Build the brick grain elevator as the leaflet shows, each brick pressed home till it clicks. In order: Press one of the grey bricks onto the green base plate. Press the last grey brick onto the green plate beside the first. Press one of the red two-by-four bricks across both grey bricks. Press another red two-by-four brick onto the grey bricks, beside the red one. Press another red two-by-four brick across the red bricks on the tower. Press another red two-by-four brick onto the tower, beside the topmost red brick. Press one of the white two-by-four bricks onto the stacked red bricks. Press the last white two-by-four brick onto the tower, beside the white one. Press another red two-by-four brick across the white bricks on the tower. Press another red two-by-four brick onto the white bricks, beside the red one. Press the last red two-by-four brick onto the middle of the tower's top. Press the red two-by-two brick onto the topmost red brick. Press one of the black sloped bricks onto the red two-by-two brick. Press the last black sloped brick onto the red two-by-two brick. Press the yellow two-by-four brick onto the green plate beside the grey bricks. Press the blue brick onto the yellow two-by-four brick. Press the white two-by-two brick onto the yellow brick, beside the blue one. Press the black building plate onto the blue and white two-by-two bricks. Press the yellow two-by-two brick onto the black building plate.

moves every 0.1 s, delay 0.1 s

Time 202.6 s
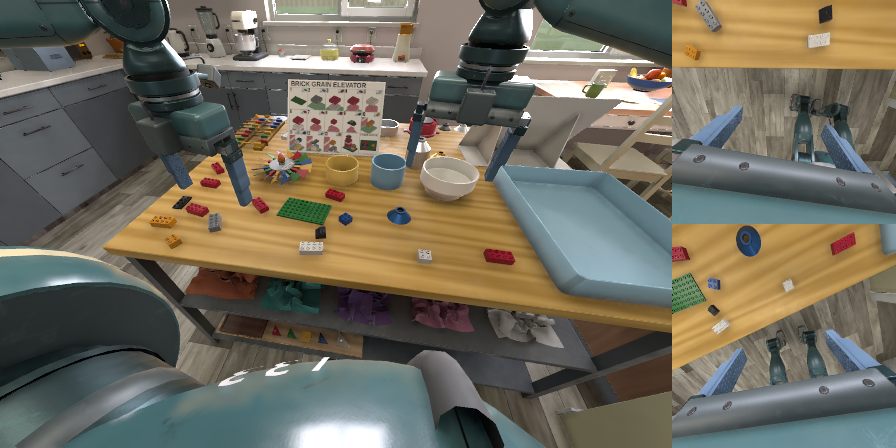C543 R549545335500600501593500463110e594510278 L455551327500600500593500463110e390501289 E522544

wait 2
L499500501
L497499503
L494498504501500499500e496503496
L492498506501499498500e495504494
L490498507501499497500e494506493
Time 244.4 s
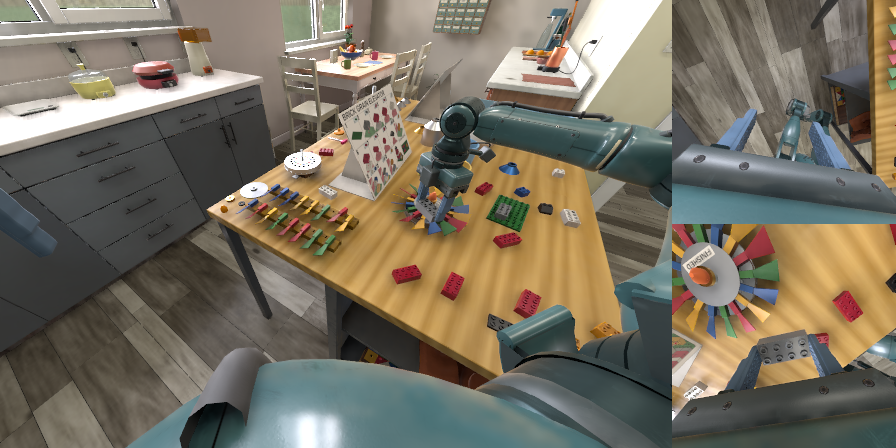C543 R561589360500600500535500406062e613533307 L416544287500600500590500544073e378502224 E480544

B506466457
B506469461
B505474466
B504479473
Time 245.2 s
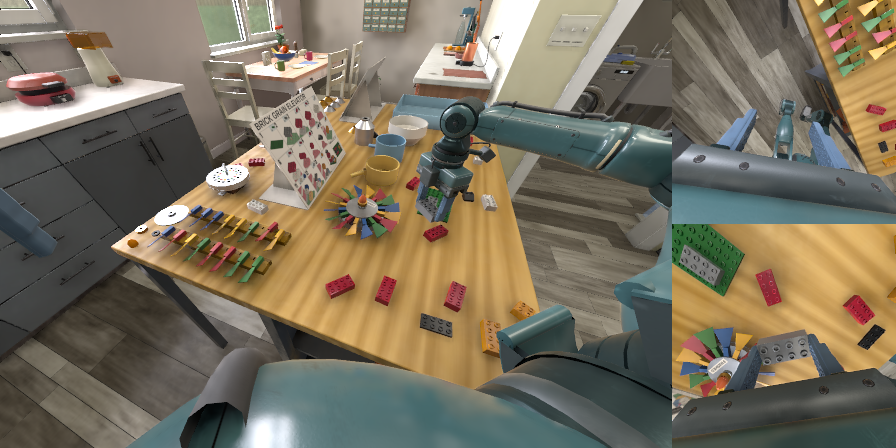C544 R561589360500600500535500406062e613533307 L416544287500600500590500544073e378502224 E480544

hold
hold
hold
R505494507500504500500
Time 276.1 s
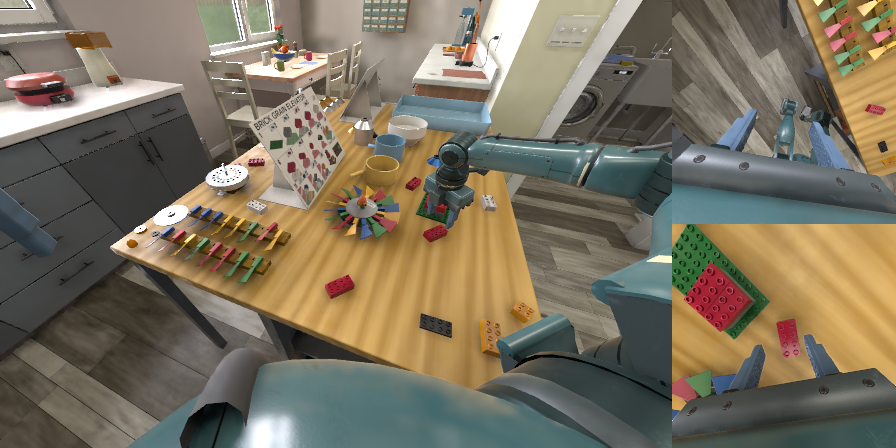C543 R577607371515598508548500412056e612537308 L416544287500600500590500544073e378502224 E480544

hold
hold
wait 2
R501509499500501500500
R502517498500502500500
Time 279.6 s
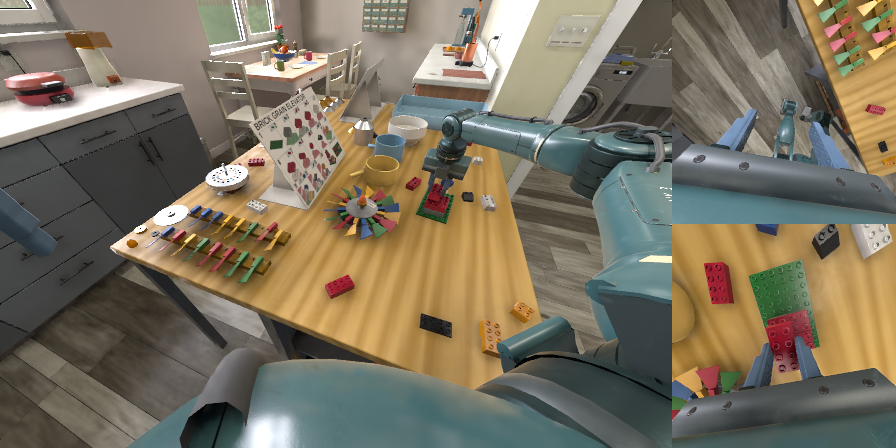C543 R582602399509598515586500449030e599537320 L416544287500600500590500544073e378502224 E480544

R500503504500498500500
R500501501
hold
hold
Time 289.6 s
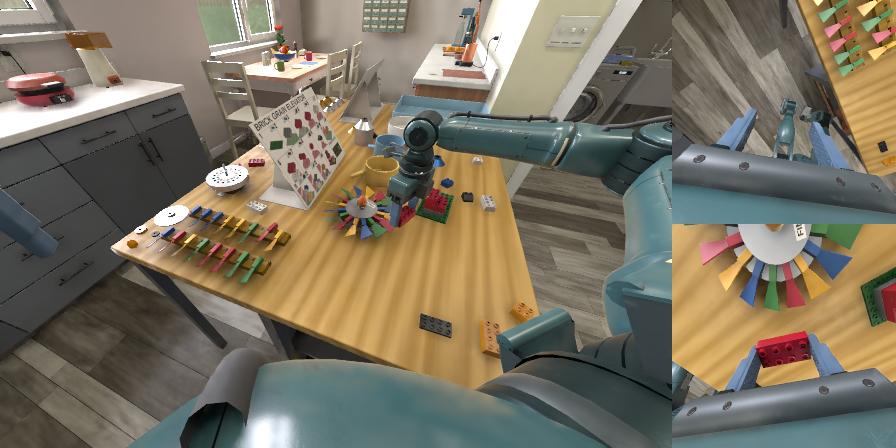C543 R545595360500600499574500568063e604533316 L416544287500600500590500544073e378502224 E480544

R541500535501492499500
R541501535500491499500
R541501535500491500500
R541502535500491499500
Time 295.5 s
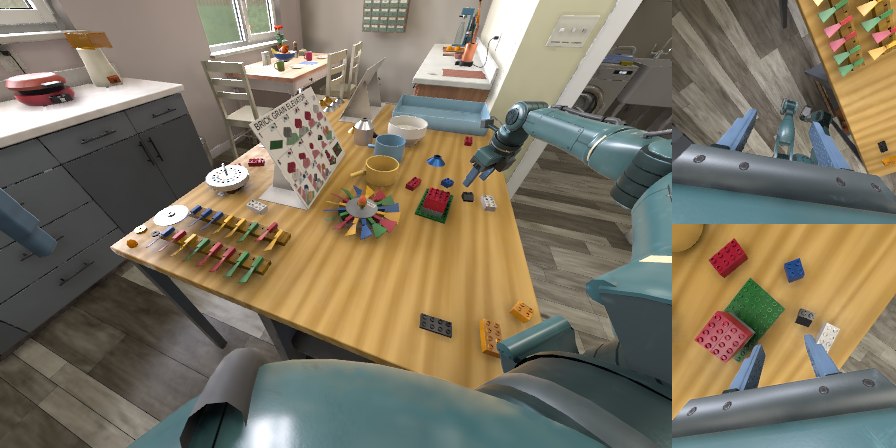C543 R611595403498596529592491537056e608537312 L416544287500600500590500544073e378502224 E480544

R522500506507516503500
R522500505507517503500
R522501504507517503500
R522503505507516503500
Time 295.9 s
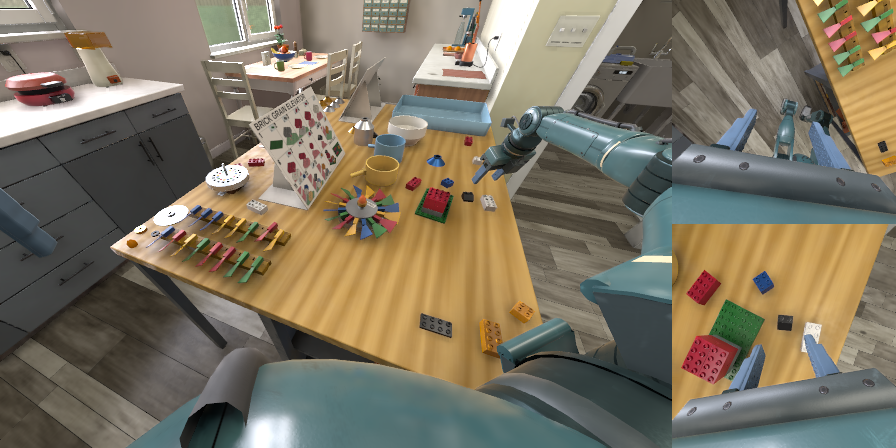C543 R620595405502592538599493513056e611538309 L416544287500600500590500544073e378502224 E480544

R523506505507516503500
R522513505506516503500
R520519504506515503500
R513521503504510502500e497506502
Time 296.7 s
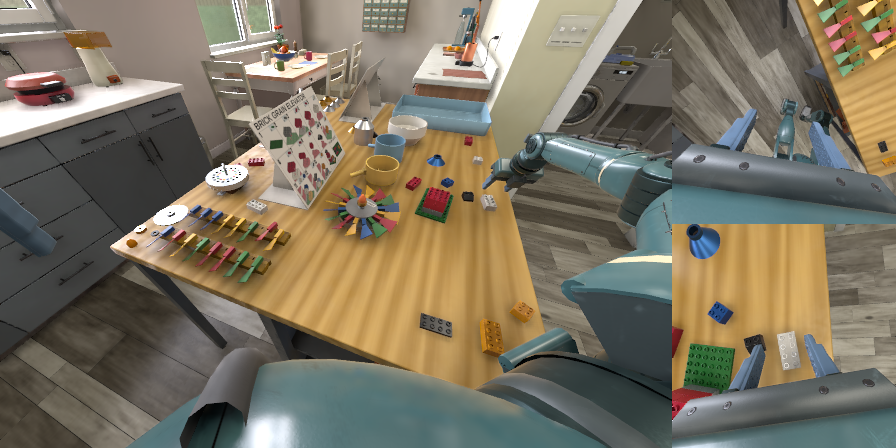C543 R633605408510587549598500479056e611541310 L416544287500600500590500544073e378502224 E480544

hold
R500499500
hold
hold
R500508498500501500500
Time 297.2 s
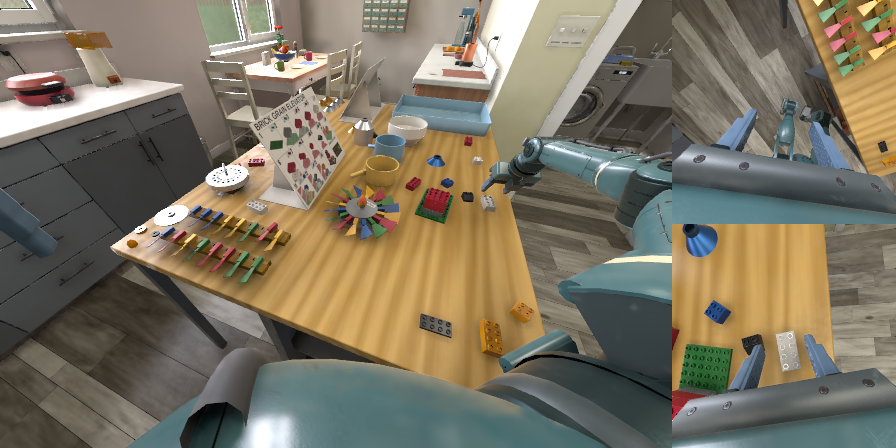C543 R633607408511587549598500479056e610542310 L416544287500600500590500544073e378502224 E480544

R500516495
R500522495500501500500
R500521497
R500517500500501500500
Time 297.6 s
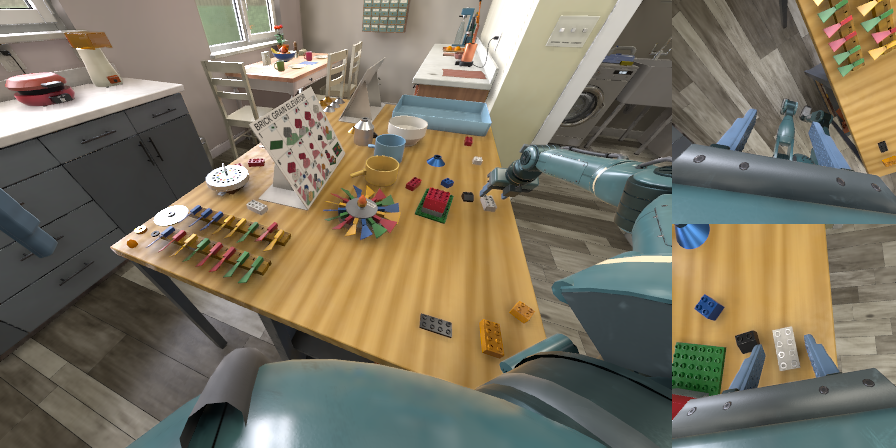C543 R633612406511587549597500478056e611544309 L416544287500600500590500544073e378502224 E480544

R500511500
R500505500
hold
R500500500
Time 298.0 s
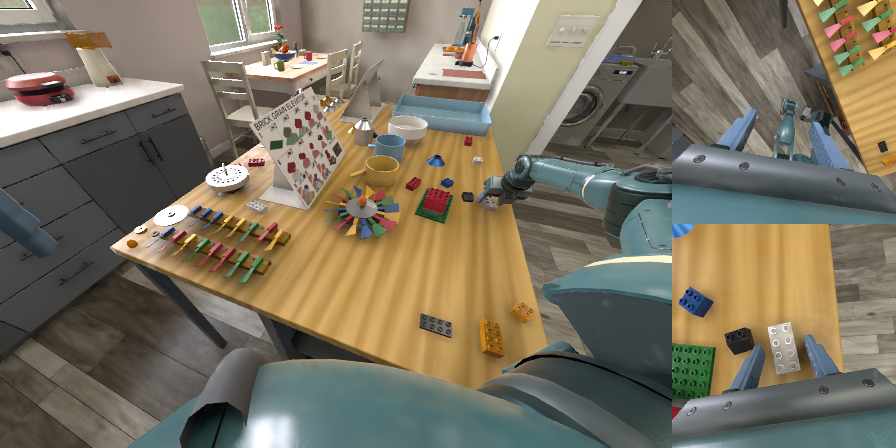C543 R633618406512587549597500477056e609546310 L416544287500600500590500544073e378502224 E480544

R500500500500500500460
R500500500500500500460
R500500500500500500460
R500500500500500500460
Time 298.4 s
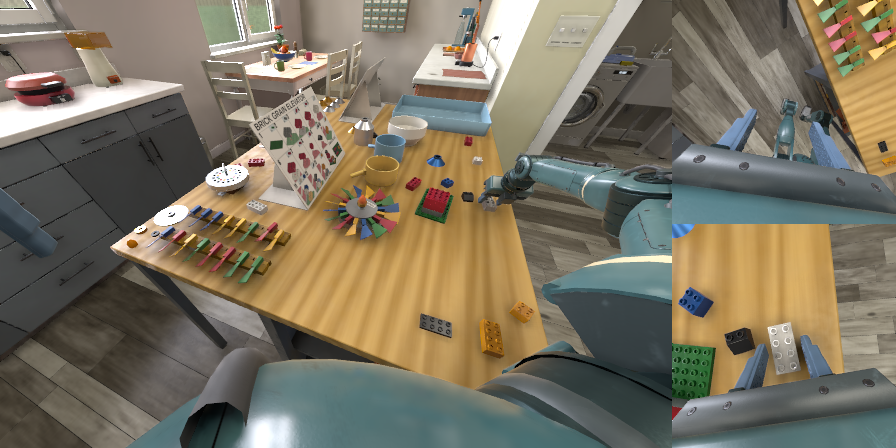C543 R633618406512587549597500477041e609546310 L416544287500600500590500544073e378502224 E480544

R500500500500500500467
hold
hold
hold
R496488500500497500500
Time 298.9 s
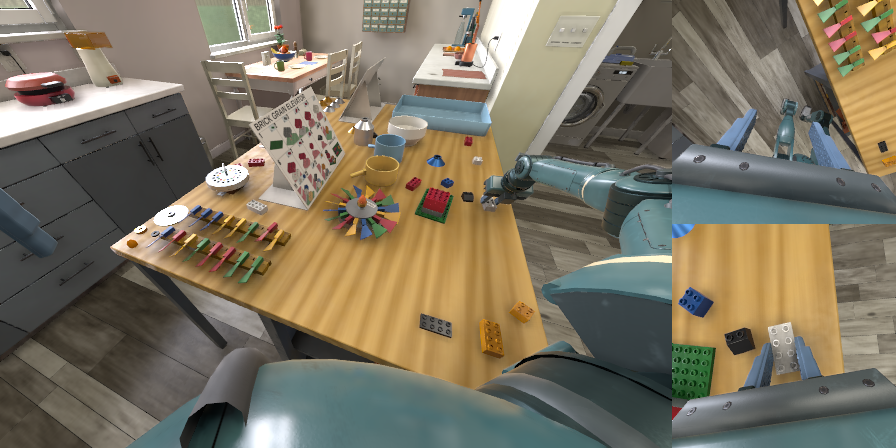C543 R633618406512587549597500477030e609546310 L416544287500600500590500544073e378502224 E480544

R492475499500494500500
R486462498500490500500
R481457497500487500500
R477460496500484500500
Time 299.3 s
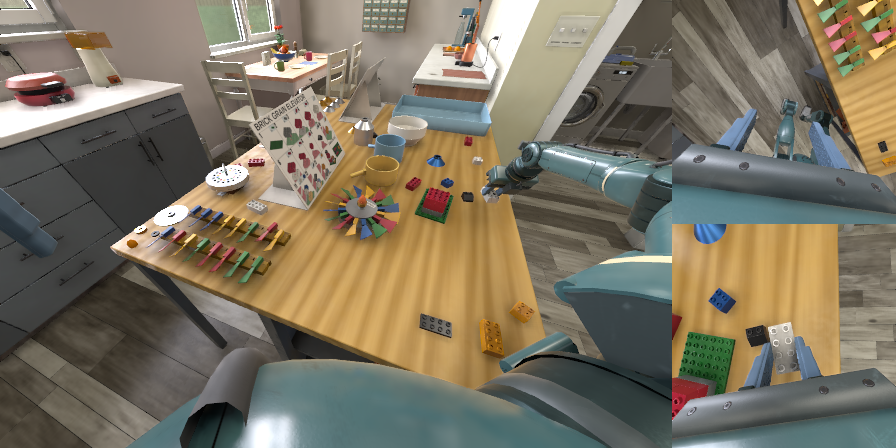C543 R629606406507586550599500487030e613542307 L416544287500600500590500544073e378502224 E480544

R474468495500482501500
R473478495500481501500
R473485496500481500500
R472490495500480500500
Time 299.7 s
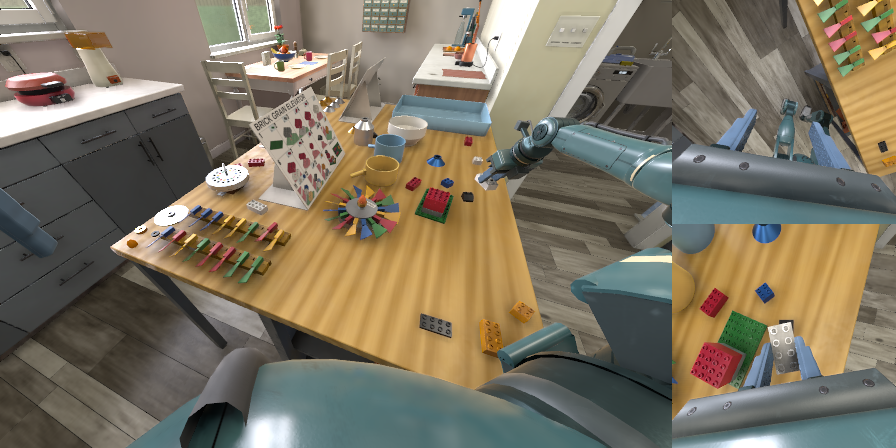C543 R618594403494586550599500513030e617538302 L416544287500600500590500544073e378502224 E480544

R472494494499480500500
R473497494499481500500
R473500495500481500500
R472501494500480500500
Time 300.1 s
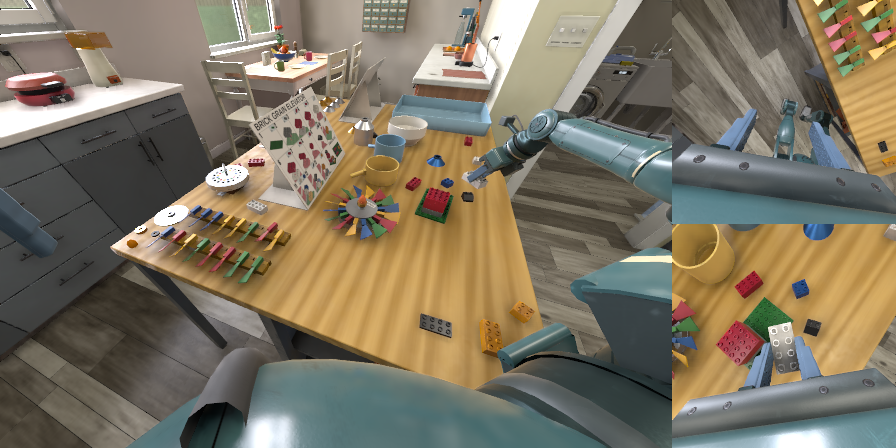C543 R607591401480587546591499541030e618538301 L416544287500600500590500544073e378502224 E480544

R472502494500481501500e498498505
R473503494500481501500
R473504494500481500500
R474507493499481500500
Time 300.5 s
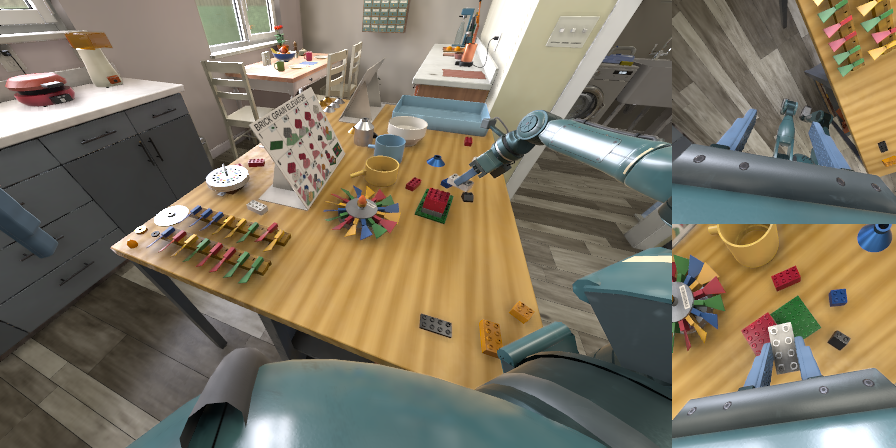C543 R595592399468586539576499565030e617538303 L416544287500600500590500544073e378502224 E480544

R474509493500481500500
R477509494500483500500
R481510495500486500500
R487508496500490500500
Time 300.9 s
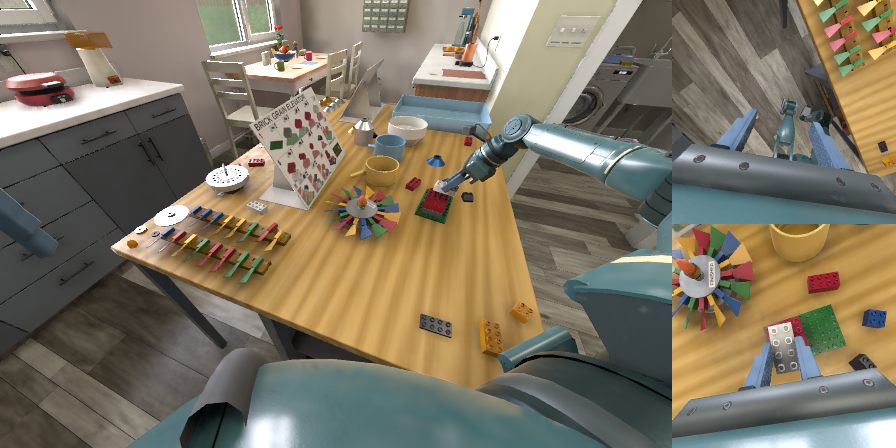C543 R585596396459587529557499582030e614540306 L416544287500600500590500544073e378502224 E480544

R492506498500494500500
R496503499
R499501500500499500500
R500500500
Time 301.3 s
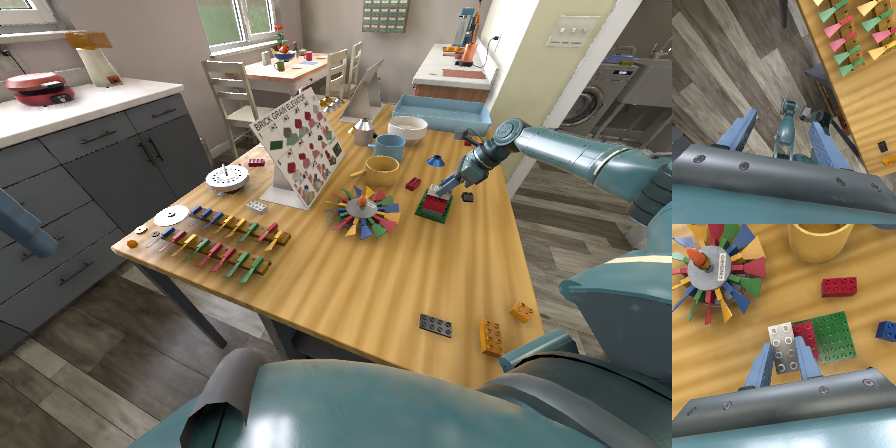C543 R582598395457587526550499586030e613541307 L416544287500600500590500544073e378502224 E480544

hold
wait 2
R499504500
R499508501
R499508501
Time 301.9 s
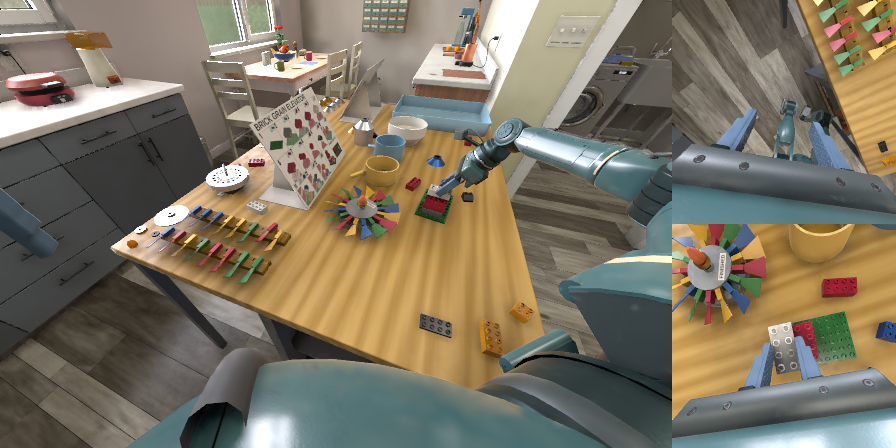C543 R582599395457587525550499587030e613541307 L416544287500600500590500544073e378502224 E480544

R499504501
R500501501
hold
R500501500
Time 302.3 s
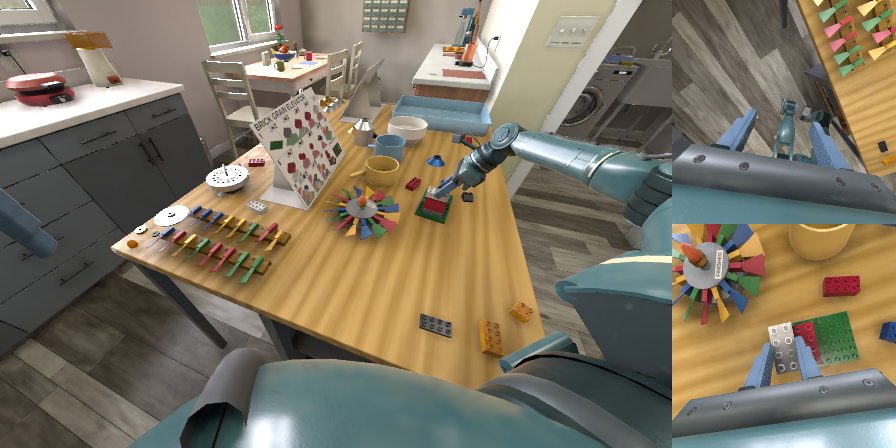C543 R581601396457587526550499587030e612542308 L416544287500600500590500544073e378502224 E480544

hold
R500501499
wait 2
R500502500
R499507501499499499500
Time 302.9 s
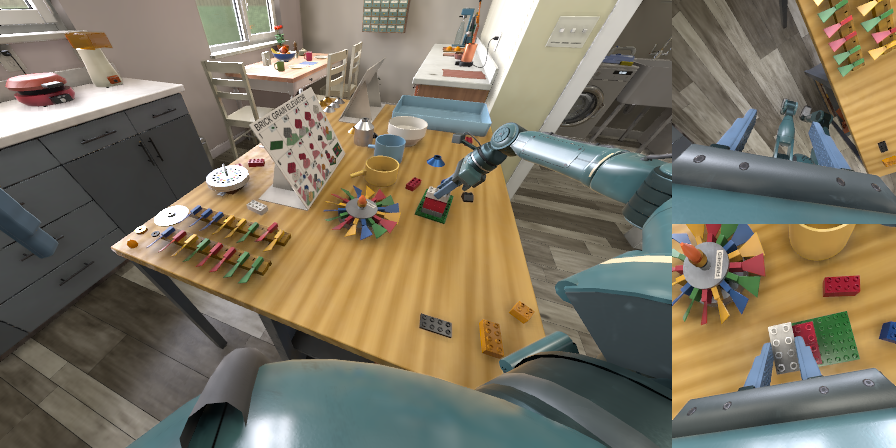C543 R581601396457587526550499587030e612541308 L416544287500600500590500544073e378502224 E480544

R498513501499499498500
R498516501498500497500
R498518501
R498518501498500499500
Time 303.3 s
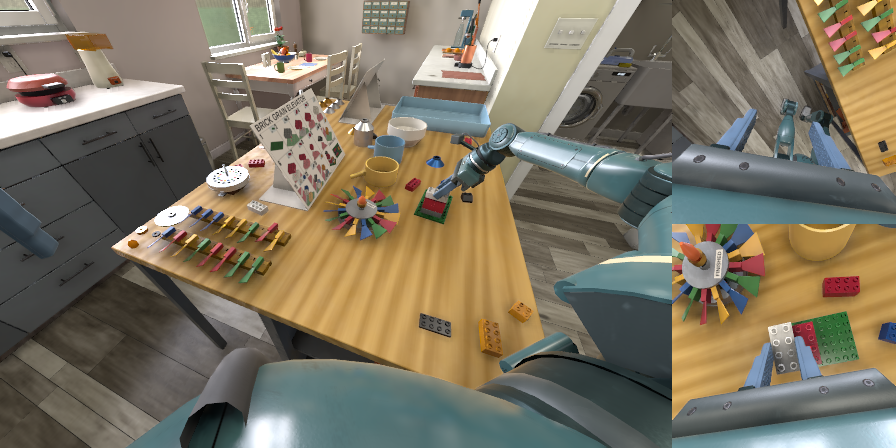C543 R581601397458587526550498587030e612542310 L416544287500600501590500544073e378502225 E480544

R498518501500500502500
hold
hold
R498518501498500497500
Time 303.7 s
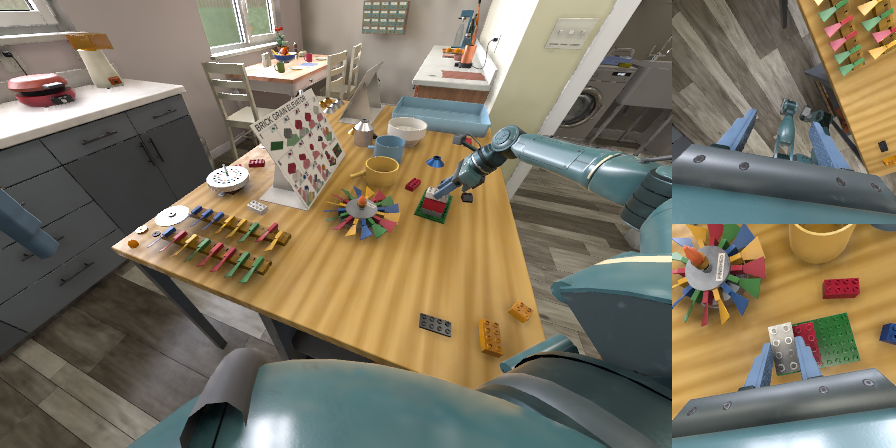C543 R581601397455585527550499587030e612542309 L416544287500600501590500544073e378502225 E480544

R498518501497500496500
hold
hold
R499510500498499498500
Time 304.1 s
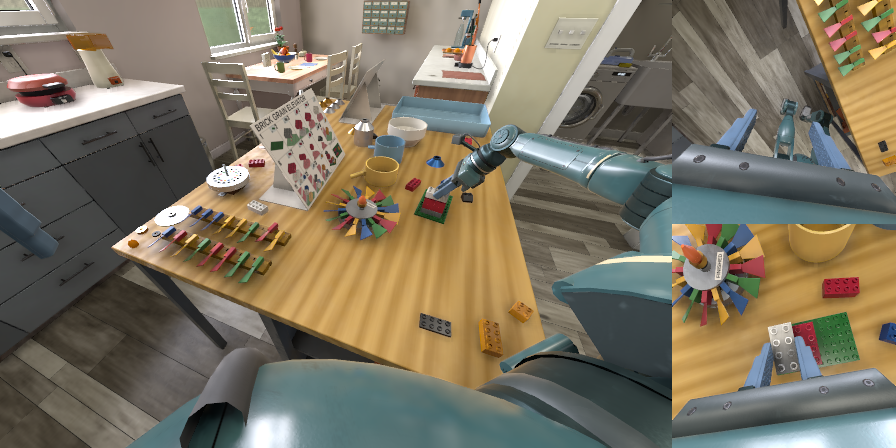C543 R581601397457586527550498586030e612542309 L416544287500600501590500544073e378502225 E480544

R500504500498499499500
R501501499e500495500
R502499499
R502500499
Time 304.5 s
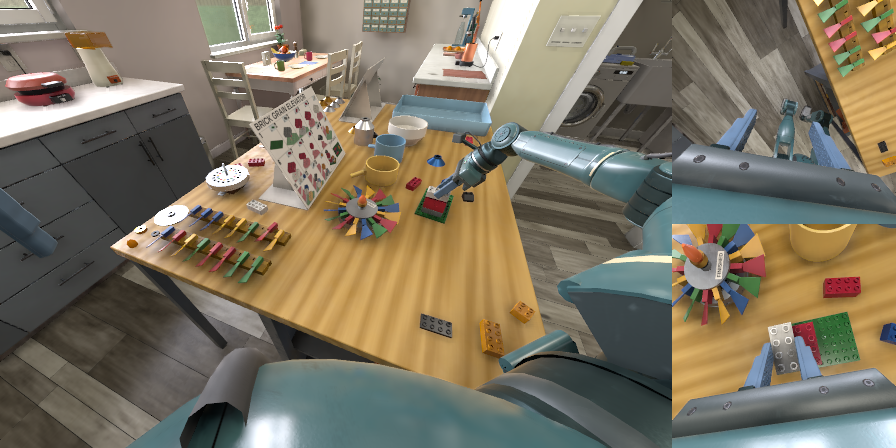C543 R581600395457587525550499587030e612541308 L416544287500600500590500544073e378502224 E480544

hold
R500501501
hold
hold
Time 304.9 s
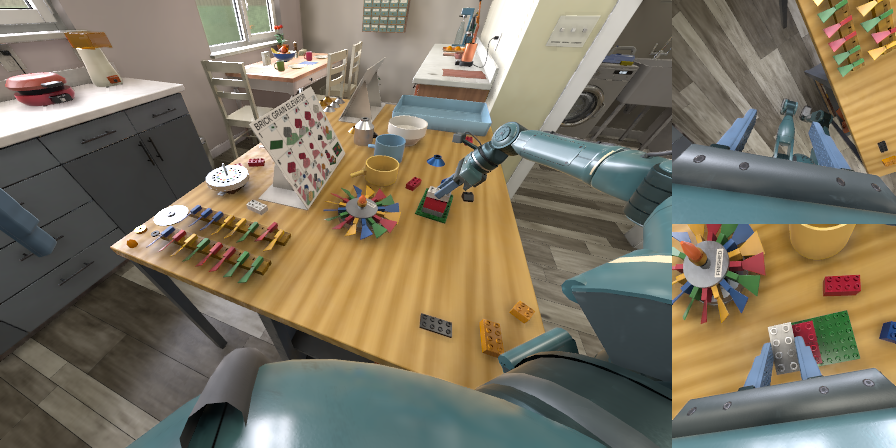C543 R582601396457587525549499587030e612541308 L416544287500600500590500544073e378502224 E480544

R499501499
hold
R501501499
R501501499500500500500
R501501500
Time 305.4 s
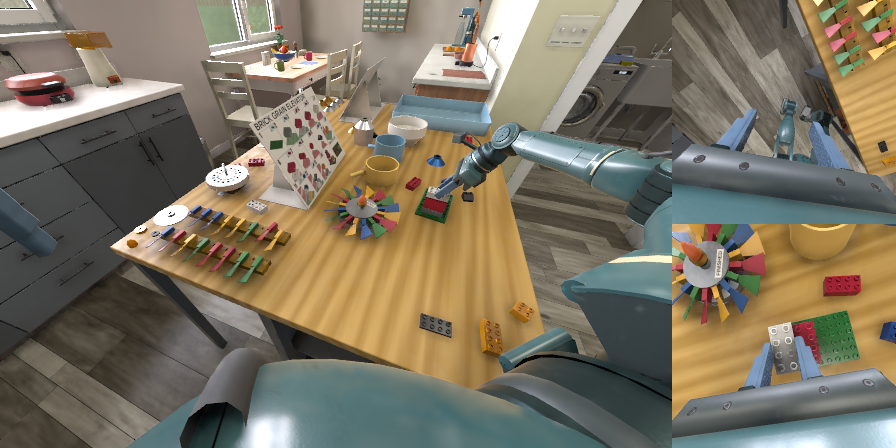C543 R581601396457587525550499587030e612541308 L416544287500600500590500544073e378502224 E480544

hold
R499502501
hold
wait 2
R499507501499500498500
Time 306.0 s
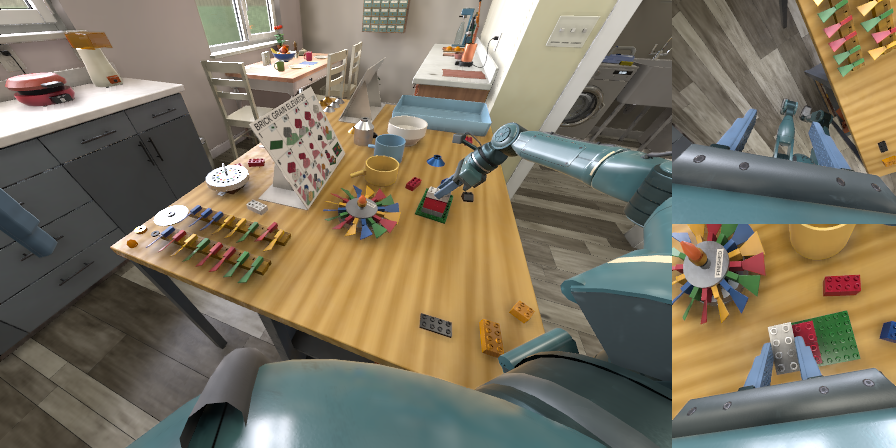C543 R582601396457587525550499587030e612541308 L416544287500600500590500544073e378502224 E480544

R498512501499500497500
R498515501498500497500
R498516501
R498516501499500500500
